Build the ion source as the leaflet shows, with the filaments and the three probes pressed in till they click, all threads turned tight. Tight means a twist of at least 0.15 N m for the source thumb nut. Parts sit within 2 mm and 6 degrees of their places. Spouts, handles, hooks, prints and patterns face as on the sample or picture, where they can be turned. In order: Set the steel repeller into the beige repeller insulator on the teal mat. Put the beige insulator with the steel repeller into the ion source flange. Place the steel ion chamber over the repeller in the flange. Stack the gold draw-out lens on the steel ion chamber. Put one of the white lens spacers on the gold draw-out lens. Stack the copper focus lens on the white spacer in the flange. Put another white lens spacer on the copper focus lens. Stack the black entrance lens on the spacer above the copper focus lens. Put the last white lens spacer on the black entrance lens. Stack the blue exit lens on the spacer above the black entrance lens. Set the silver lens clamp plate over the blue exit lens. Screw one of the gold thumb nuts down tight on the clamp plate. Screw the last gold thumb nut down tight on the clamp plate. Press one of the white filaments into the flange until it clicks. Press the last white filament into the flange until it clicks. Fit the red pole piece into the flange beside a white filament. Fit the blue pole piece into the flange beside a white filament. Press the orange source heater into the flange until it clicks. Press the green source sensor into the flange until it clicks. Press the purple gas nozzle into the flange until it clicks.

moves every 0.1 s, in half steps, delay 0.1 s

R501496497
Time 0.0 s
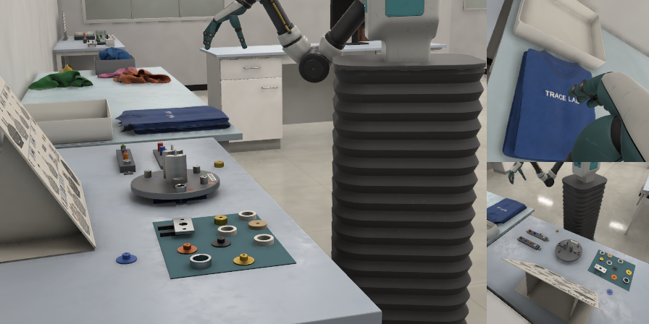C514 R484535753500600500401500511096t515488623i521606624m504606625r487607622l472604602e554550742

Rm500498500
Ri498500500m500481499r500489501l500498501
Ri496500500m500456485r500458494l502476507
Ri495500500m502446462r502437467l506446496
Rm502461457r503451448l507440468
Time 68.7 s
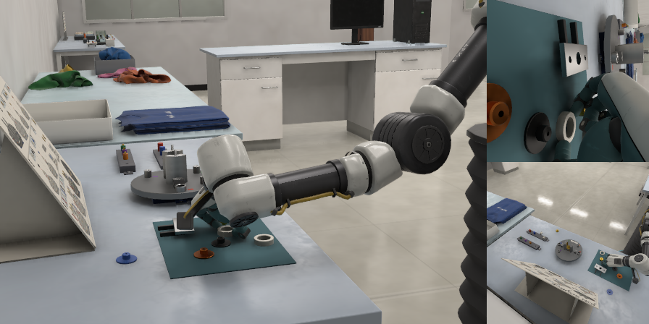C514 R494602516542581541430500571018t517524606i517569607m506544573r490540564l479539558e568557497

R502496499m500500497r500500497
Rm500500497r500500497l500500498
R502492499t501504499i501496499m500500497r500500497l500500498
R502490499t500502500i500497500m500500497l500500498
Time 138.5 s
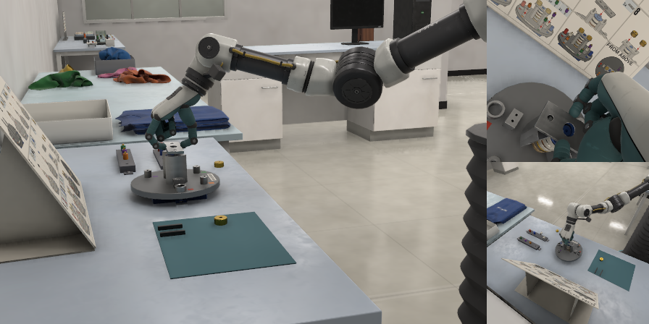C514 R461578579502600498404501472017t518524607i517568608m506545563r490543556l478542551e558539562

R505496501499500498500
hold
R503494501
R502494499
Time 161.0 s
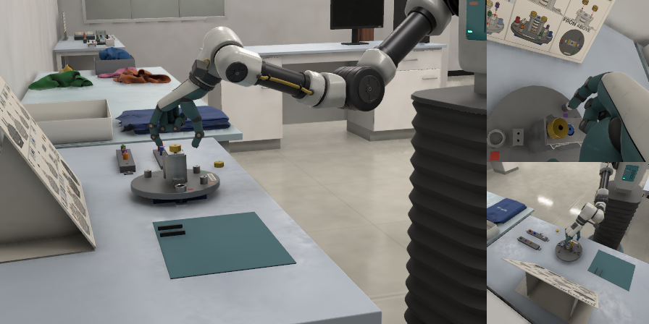C514 R464573574500600503402499521044t515506620i515587621m506543574r490540566l479539559e561548591

R510494501500460500500
R510496501499460498500
R508494502497460499500
R509496504497460499500
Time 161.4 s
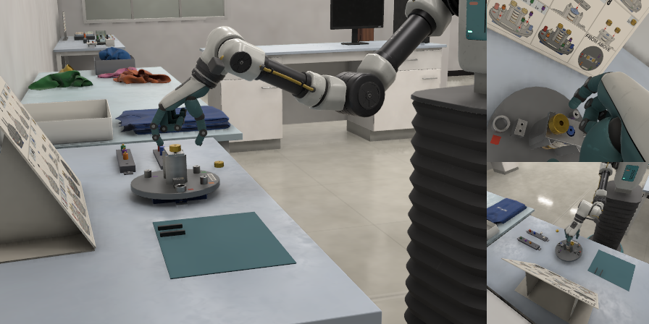C514 R466572574499600502400499498044t515506620i515587621m506543574r490540566l479539559e562552595

R510496501497460499500
R508496502499460498500
R507498500499462498500
R508504502498472501500
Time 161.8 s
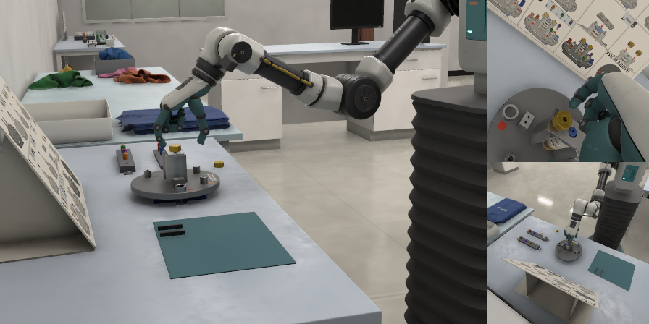C514 R467573575500600501405500468044t515506620i515587621m506543574r490540566l479539559e561554600

R508512502498484501500
R515512505
R518502508
R518498515
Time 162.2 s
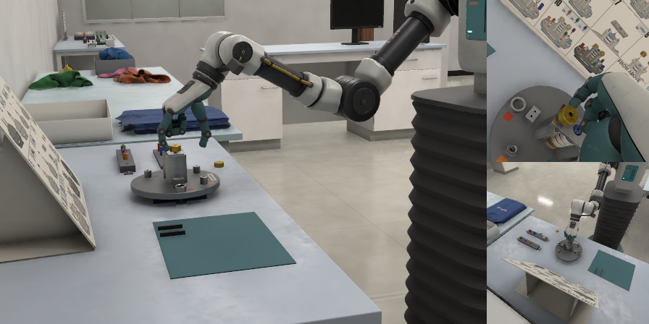C514 R468575576499600500409499459044t515506620i515588621m506543574r490540566l479539559e561555603

R511498522
R510496524
R513496522i500492501
Ri500491501
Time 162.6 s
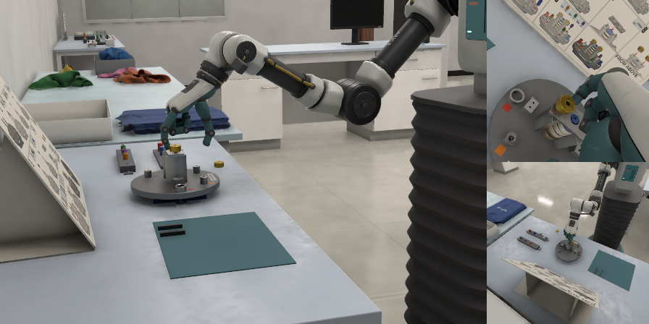C514 R470575579499600500409499459047t515506620i515593620m506543574r490540566l479539559e563558606

R509496504i500491501
Ri501493500
Rt499500500
R503498498t499500500
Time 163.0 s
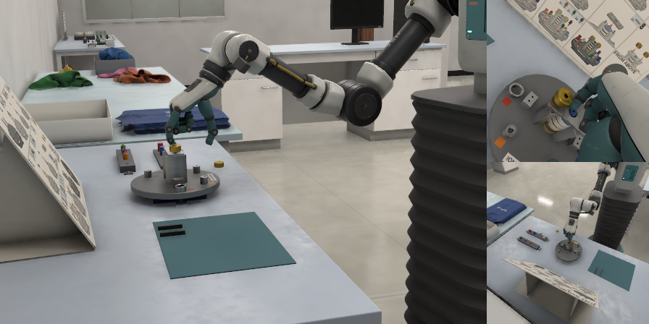C514 R471575581499600500409499459043t515506620i514585621m506543574r490540566l479539559e563559608

R508498498t501500500
R515498498t501500500i502499500
R522496494i502500500
R524496486i502500500
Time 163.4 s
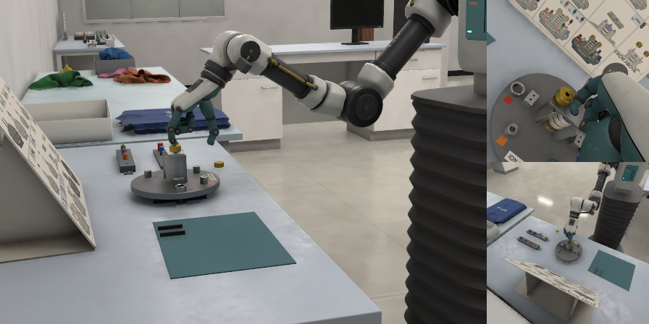C514 R472575581499600500409499459042t515506620i514584621m506543574r490540566l479539559e564559608

R521498476i502501500
R514498468i502503500
R504498467i502506501
R495500473i502509501
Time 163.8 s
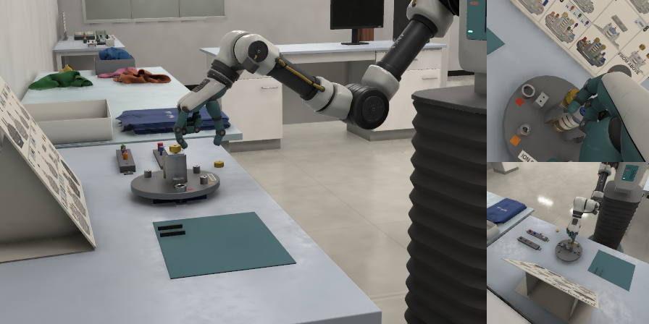C514 R476574577499600500409499459040t515507620i516580620m506543574r490540566l479539559e567561605

R487500482i501510501
R480498493i499509500
R477496504i499507500
R479494512
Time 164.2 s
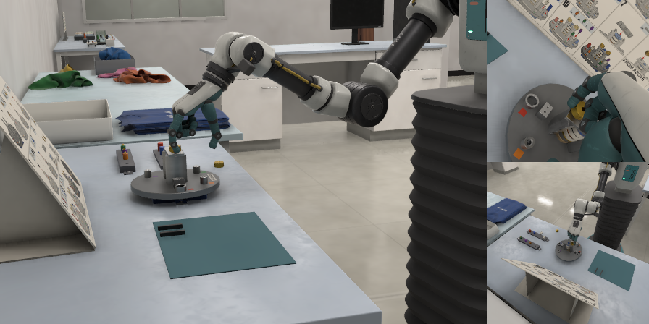C514 R473575574500600500409500458044t515507620i518588622m506543574r490540566l479539559e565559602

R484494521i498502499
R492494526i498499499
R499496529i498497499
R508496525i497494500
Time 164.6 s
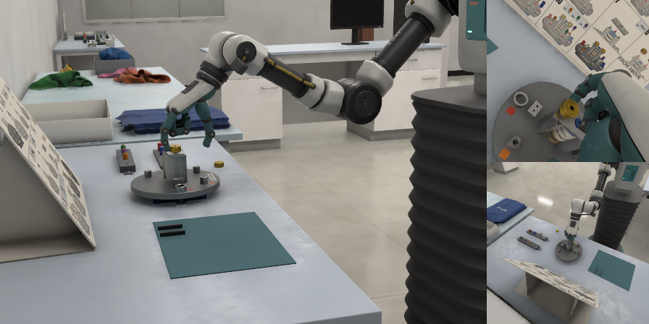C514 R470575577500600500409500458047t515507620i516595621m506543574r490540566l479539559e563557605

R516496519t499500500i498492500
R524496509t500499500i499492500
R526496496i500492500
R524496486
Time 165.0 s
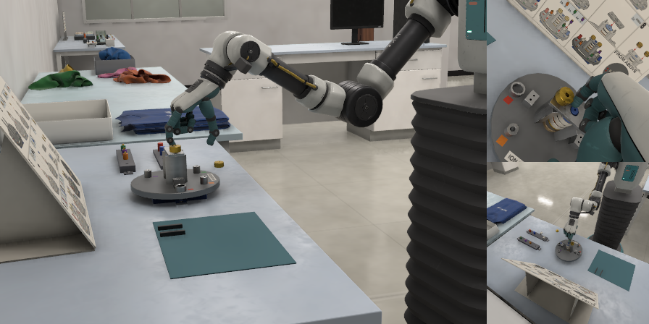C514 R472575581500600500409500459045t515506620i513589620m506543574r490540566l479539559e564559608

R519496477i502495501
R515498470i502498501
R507498468t500501500i502502501
R495500473i502505501
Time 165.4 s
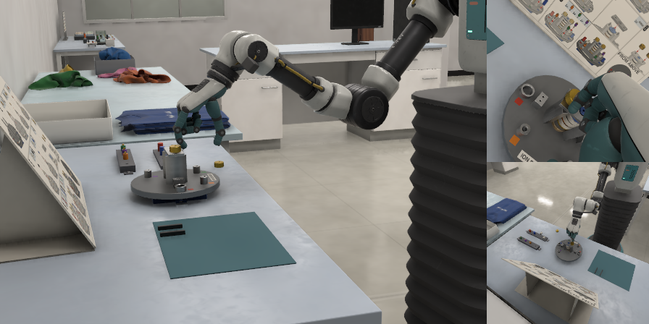C514 R476574577499600500409499459040t515506620i514580621m506543574r490540566l479539559e567561605

R486500480i501508501
R479498489i500509500
R478498502i499510500
R478496513i499509500
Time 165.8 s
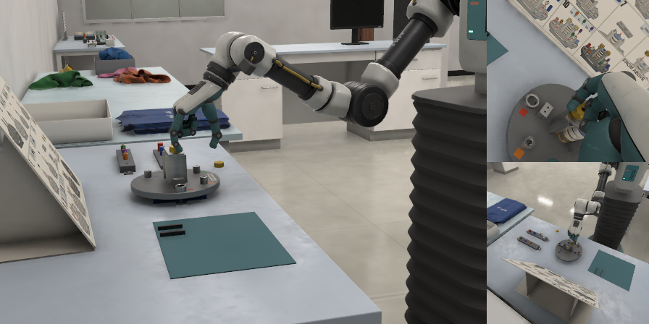C514 R474575574500600500409500459041t515507620i517583622m506543574r490540566l479539559e565559602

R482494520i498507500
hold
Ri497498499
Ri498496499
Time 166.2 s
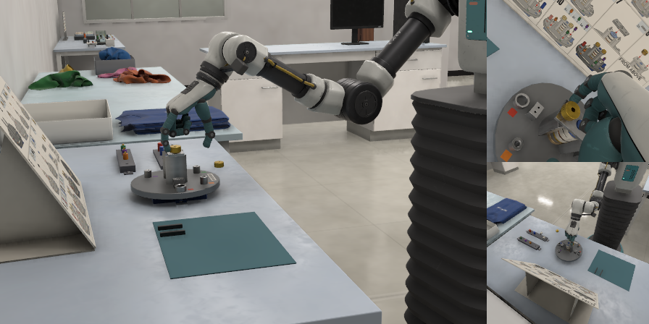C514 R470575576500600500409500458047t515507620i516594621m506543574r490540566l479539559e563557604

Ri498495500
Rt499499500i499493500
R502496503500500500500t500499500i499492500
R501496513i500491500
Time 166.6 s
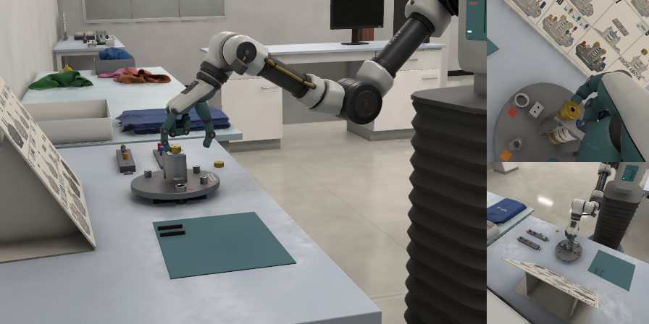C514 R470575576500600500409500459047t515507620i514593620m506543574r490540566l479539559e563557604

R502496522i500491500
R509496523i501490500
R516494519t498500500i501489500
R524496509t499500500i502491500
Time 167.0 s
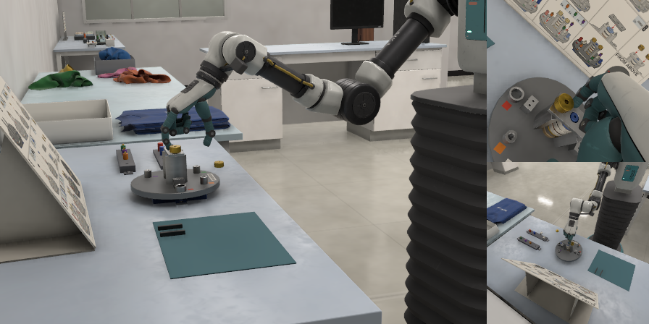C514 R470575580500600500409500459045t515506620i513589620m506543574r490540566l479539559e563558607

R525496499
R525498487i502497501
R520498479t501500500i502500501
R514498473i502502501
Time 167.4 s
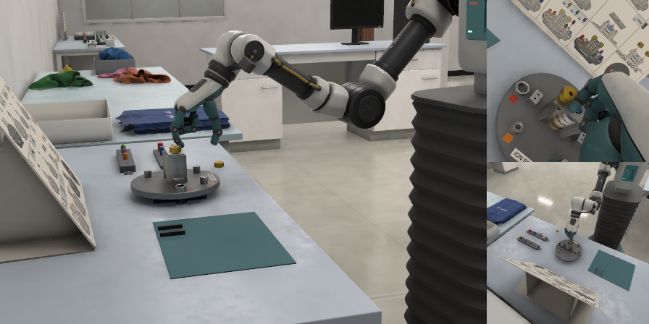C514 R474575580500600500409500459041t514506620i514581620m506543574r490540566l479539559e565560607

R506498471i501504501
R498498473i501506501
R488498479i500508500
R481498488i500509500
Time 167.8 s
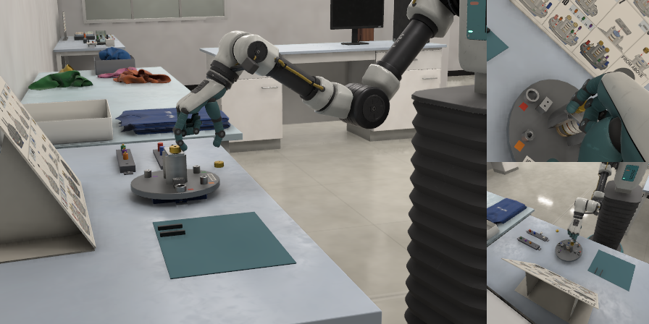C514 R475575575500600500409500459040t515506620i516580621m506543574r490540566l479539559e566560603

R478498499i499510500
R479496512i498509500
R480496521i498508499
R487496529i497504499
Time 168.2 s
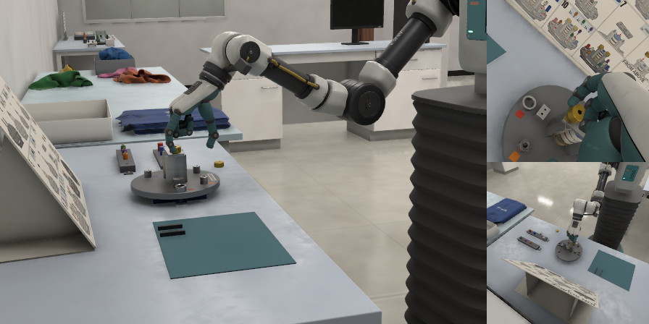C514 R472575574500600499409500458045t515506620i517589622m506543574r490540566l479539559e564558603

R495496531i497499499
R506494526i498496500
R516494519i499494500
R521496508t499500500i500494500
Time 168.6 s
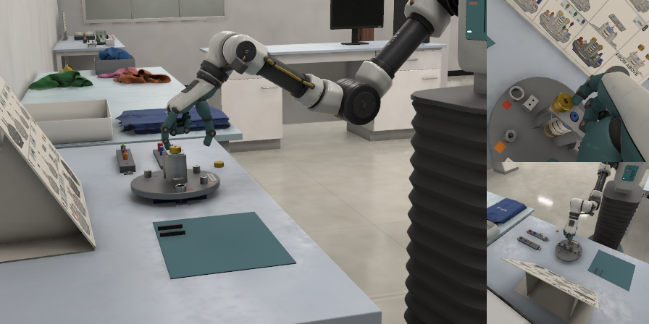C514 R470575579500600500409500458047t515506620i514593620m506543574r490540566l479539559e563558607

R524496497i500494501
R523498488i501494501
R521498481i502495501
R518498471
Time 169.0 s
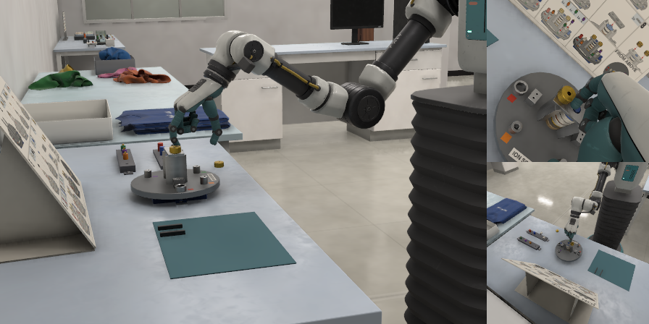C514 R474575581499600500409499460044t514506620i513587621m506543574r490540566l479539559e565560607

R509498464t501500500
R497500467i502503500
R488500477i502506500
R481498488i501509500
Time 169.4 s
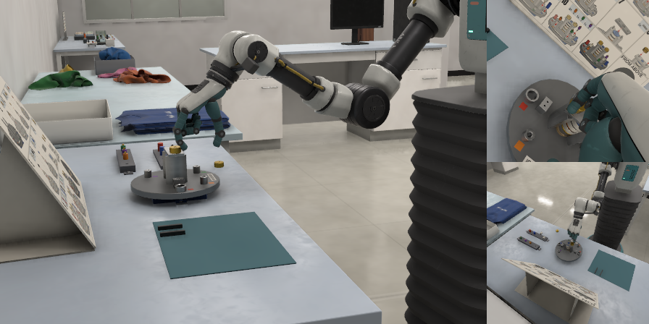C514 R475575575500600500409500459039t515507620i515579621m506543574r490540566l479539559e566560603

R477498500i500510500
R477496512i499509500
R482496520i498507500
R487496529i498504500
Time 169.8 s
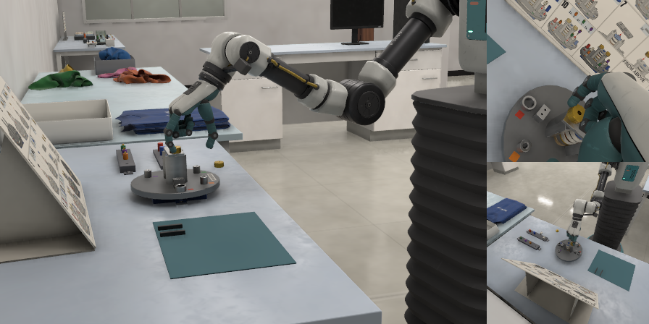C514 R471575574500600500409500458045t515507620i518590621m506543574r490540566l479539559e564557603

R495496531i498499500
R506494526i498496500
R514494520i498494500
R522496510i499493500
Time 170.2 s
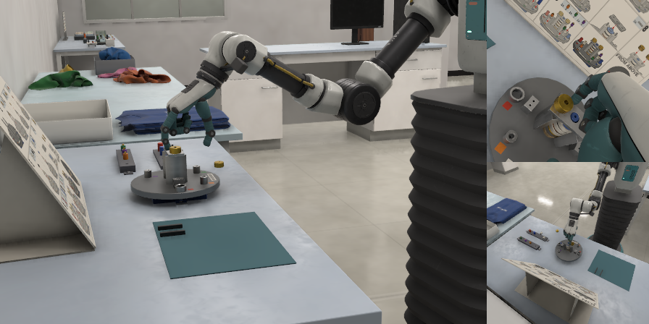C514 R470575580500600500409500458047t515507620i515594621m506543574r490540566l479539559e563558607

R525496499t498500500i500492500
R526496489i501492501
R521496481
R515498470i503495501
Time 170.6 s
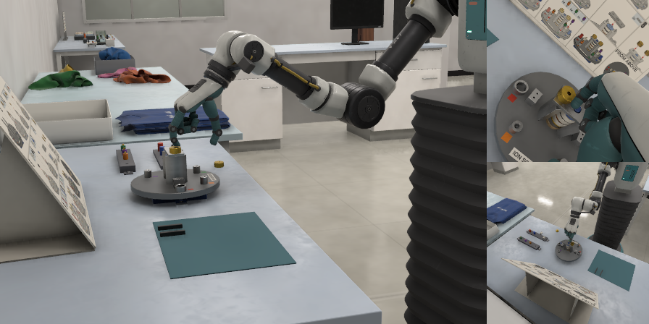C514 R474575581500600500409500460044t514507620i513589621m506543574r490540566l479539559e565560607

R510498462t501500500
R505498457t502500500i503497500
R498498457i503500500
R483498480i502507501
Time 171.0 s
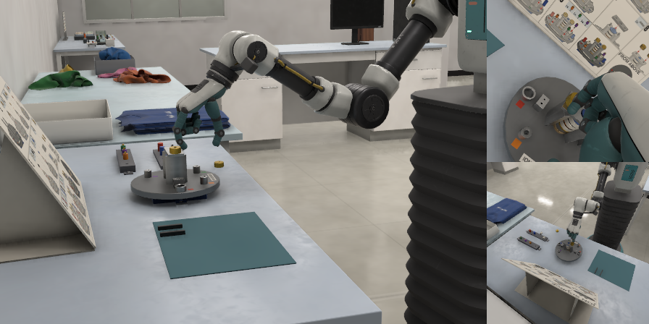C514 R475574577500600500408500460039t514507620i514578621m506543574r490540566l479539559e567560603

R477498500i501507500
R479498515i500504500
R483496519i498506500
R487496517i498508500
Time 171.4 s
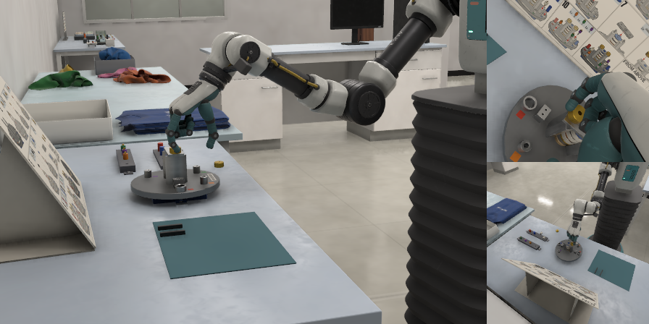C514 R472575574500600499409500458040t515507620i519581621m506543574r490540566l479539559e564558603

Ri496510500
Ri495511500
Ri493513499
Rt500500499i492511497
R490486515t500508492i495496487
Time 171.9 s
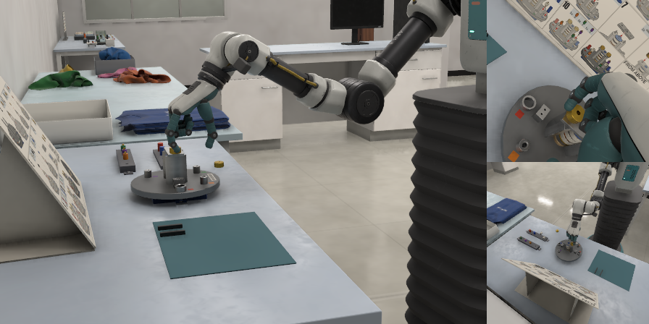C514 R472575574501600499410500456040t515507620i520581621m506543574r490540566l479539559e563557604

R488474514504502502500t501512486i496494487
R482468513502492503500t501510488i497492490
R480474510499478503500t501508494i499491497
R485496495500468500500i500494499
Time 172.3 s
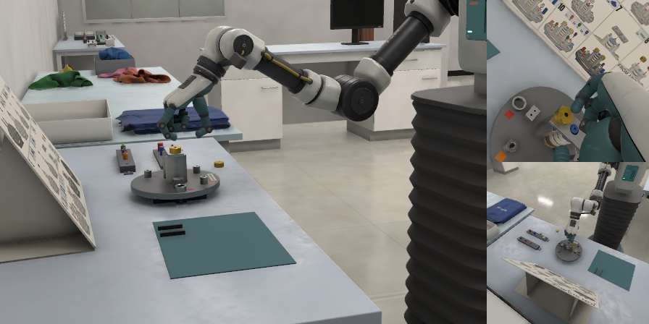C514 R469572576500600500411500455026t516518608i517575608m506543574r490540566l479539559e561555604

R483498487501462502500i500496500
R484502484500462500500
R481502488498462501500t500501500
R483504491498462501500t500499500i500499500
